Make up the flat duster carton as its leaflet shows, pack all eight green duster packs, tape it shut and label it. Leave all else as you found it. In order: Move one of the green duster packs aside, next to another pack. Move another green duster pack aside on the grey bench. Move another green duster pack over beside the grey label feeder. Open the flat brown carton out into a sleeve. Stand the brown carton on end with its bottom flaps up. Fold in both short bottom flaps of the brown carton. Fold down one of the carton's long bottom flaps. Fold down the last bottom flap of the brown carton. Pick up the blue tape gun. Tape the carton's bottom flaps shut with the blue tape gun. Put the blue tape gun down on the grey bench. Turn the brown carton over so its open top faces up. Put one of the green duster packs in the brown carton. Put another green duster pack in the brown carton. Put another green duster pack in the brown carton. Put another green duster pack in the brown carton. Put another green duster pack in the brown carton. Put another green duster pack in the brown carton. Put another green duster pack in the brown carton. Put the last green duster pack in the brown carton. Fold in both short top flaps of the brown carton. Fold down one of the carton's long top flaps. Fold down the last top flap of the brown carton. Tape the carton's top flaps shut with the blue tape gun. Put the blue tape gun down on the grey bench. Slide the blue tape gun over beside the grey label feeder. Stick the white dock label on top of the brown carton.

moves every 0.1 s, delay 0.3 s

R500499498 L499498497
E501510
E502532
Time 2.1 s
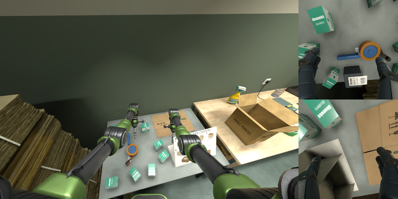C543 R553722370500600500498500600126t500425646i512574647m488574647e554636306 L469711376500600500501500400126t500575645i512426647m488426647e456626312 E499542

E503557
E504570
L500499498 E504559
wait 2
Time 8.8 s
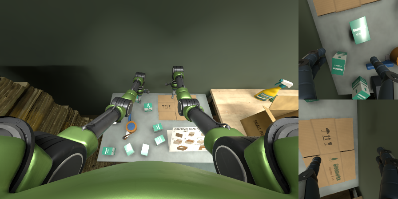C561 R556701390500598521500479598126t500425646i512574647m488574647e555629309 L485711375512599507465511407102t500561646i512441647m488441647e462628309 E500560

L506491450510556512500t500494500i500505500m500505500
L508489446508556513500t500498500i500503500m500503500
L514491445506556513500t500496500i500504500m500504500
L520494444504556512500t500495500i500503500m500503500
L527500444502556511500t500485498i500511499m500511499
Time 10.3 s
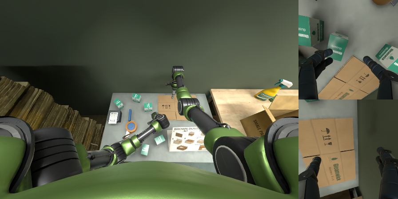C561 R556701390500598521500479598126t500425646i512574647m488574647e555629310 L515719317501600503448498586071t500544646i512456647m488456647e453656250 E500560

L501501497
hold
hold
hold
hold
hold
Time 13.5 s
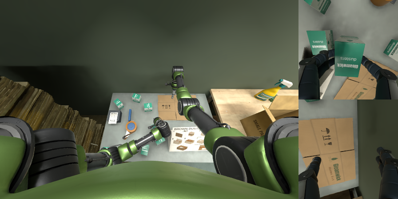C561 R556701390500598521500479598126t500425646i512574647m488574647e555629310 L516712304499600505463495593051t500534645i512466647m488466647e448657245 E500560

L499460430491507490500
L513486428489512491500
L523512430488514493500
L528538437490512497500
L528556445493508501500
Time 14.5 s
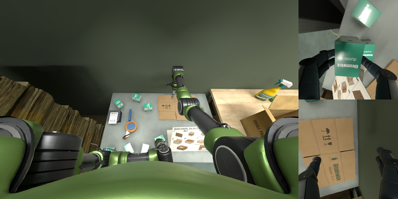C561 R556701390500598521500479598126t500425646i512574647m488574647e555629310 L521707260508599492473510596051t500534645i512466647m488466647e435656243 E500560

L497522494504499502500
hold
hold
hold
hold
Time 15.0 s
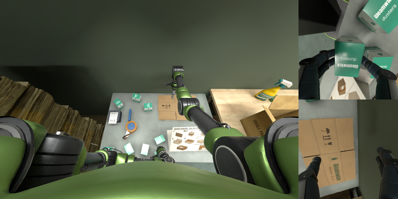C561 R556701390500598521500479598126t500425646i512574647m488574647e555629310 L522726254501600499470501595051t500534645i512466647m488466647e442657244 E500560

L500511500
L499521500500500501500
L499525501
L499521500t500494499i500506499m500506499
L500513500t500498500i500502500m500502500
Lt500501500i500499500m500499500
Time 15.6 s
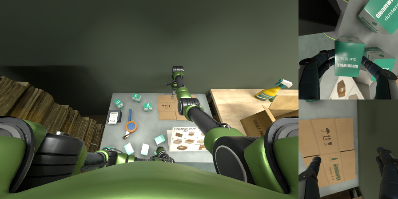C561 R556701390500598521500479598126t500425646i512574647m488574647e555629310 L522728254500600500470500595051t500534645i512466647m488466647e443657244 E500560

Lt500502500i500498500m500498500
Lt500503500i500496500m500496500
Lt500504500i500496500m500496500
Lt500506500i500495500m500495500
hold
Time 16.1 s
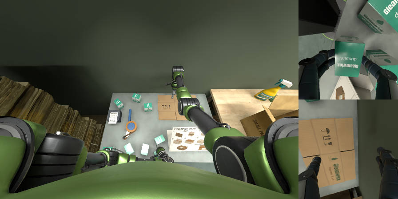C561 R556701390500598521500479598126t500425646i512574647m488574647e555629310 L521735254499600500470500595054t500536646i512464647m488464647e444657244 E500560

L499500499
hold
hold
hold
L500498499
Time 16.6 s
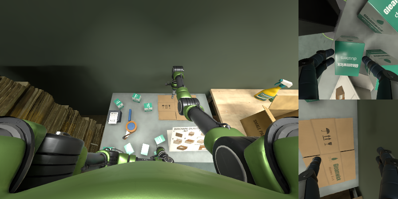C561 R556701390500598521500479598126t500425646i512574647m488574647e555629310 L521735254499600500470500595066t500542646i512459647m488459647e444657244 E500560

L500490499
L500481499
L499473499
L497469502500499500500t500504500i500496500m500496500
L487463516500493501500t500513500i500487500m500487500
L475459533500486503500t500515500i500485500m500485500
L464460551500478503500
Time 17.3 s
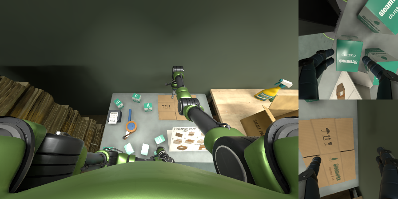C561 R556701390500598521500479598126t500425646i512574647m488574647e555629310 L521732254500600500470500595066t500542646i512459647m488459647e443657244 E500560

L458465563501472501500
L455473571503469499500
L452480575504467498500
L451488577506467497500m500499500
L449494577507468496500
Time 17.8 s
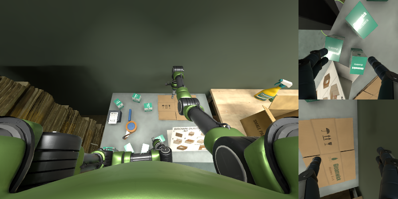C561 R556701390500598521500479598126t500425646i512574647m488574647e555629310 L513716268498600499452500588095t500557646i512444647m488444647e437656243 E500560

L447499576509469496500
L445502575510470496500
L442505573511472496500
L441507572511474496500
L438508570512476497500
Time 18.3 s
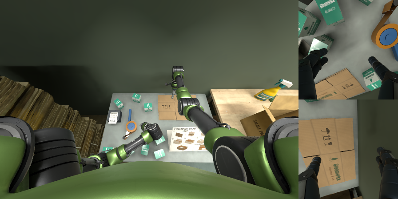C561 R556701390500598521500479598126t500425646i512574647m488574647e556629310 L496711295502600504422499563097t500558646i512444647m488443647e435656237 E500560

L437508568512478497500
L435509566513480498500
L433509564513482498500
L432509563513484498500
L431508562513486498500
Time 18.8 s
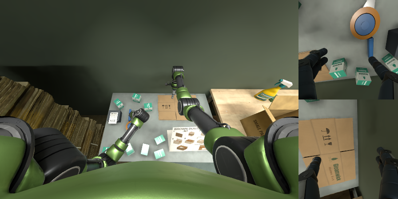C561 R556701390500598521500479598126t500425646i512574647m488574647e556629310 L472713326504598519404499528097t500558646i512444647m488443647e441656237 E500560

L429507561513488499500
L428506559513489500500
L427504558514491500500
L427502557514492500500
L426499556514494500500
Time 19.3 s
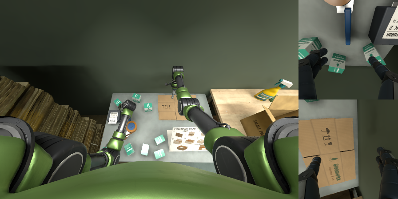C561 R556701390500598521500479598126t500425646i512574647m488574647e556629310 L445717352502594535400500506097t500558646i512444647m488443647e445657246 E500560

L427496555513495500500
L434494549512497501500
L445493540510498501500
L464495526507499501500
L481496514
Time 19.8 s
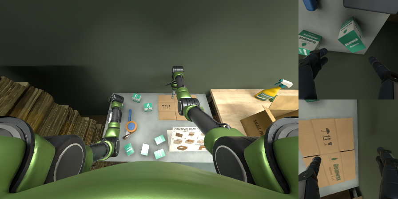C561 R556701390500598521500479598126t500425646i512574647m488574647e556629310 L417717374498586550400500496097t500558646i512444647m488443647e443655262 E500560

hold
hold
hold
hold
hold
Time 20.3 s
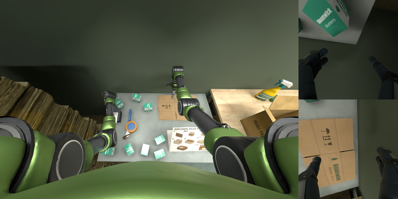C561 R556701390500598521500479598126t500425646i512574647m488574647e556629309 L403716385497582558400500494097t500558646i512444647m488443647e440652270 E500560

hold
hold
L501499499
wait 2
B499500496
B495501485
B489503468
B484505453
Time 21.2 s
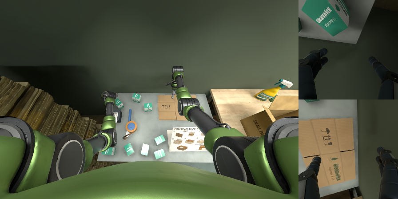C561 R556701390500598521500479598126t500425646i512574647m488574647e556629309 L403716386497581558400500494097t500558646i512444647m488443647e439652271 E500560

B481506441
B478506434
B477506430
B478506432
B480506439
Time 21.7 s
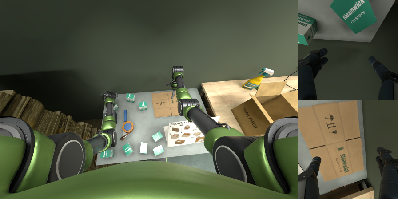C561 R556701389500598521500479598126t500425646i512574647m488574647e558629305 L403716385497581558400500494097t500558646i512444647m488443647e441652269 E500560

B484505450
B488504463
B494502479
hold
hold
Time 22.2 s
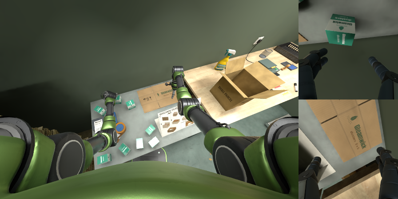C561 R556701390500598521500479598126t500425646i512574647m488574647e555629310 L403715386496581558400500494097t500558646i512444647m488443647e439652272 E500560

hold
hold
hold
hold
hold
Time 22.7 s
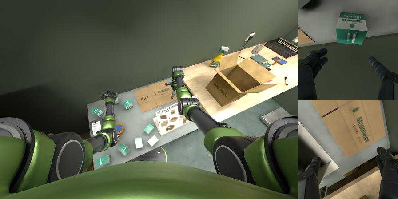C561 R556701390500598521500479598126t500425646i512574647m488574647e556629310 L403716386497581558400500494097t500558646i512444647m488443647e439652271 E500560

hold
hold
L499509499
L499518499
L498525498501499500500
